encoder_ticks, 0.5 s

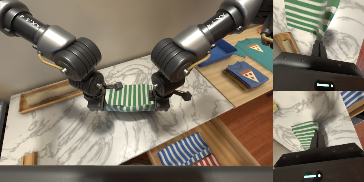R joints 111 6 -116 131 -64 -8 121, 397 -90 980, 17 0 -99, -99 0 -17, 2. L joints 110 15 -118 137 -66 -11 117, 397 145 981, 17 0 -98, -98 -1 -17, 2. Torso joints 777. Base. Head 0 54. Camera 123 0 1463, 58 0 -81, 0 -100 0
3307,2117,723,3540,1325,1961,3424,2,3299,2221,710,3601,1301,1926,3379,2,777,0,0,2048,2049,2667

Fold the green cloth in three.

3237,2091,697,3557,1339,1924,3457,0,3231,2197,676,3618,1322,1885,3407,0,778,0,0,2048,2050,2667
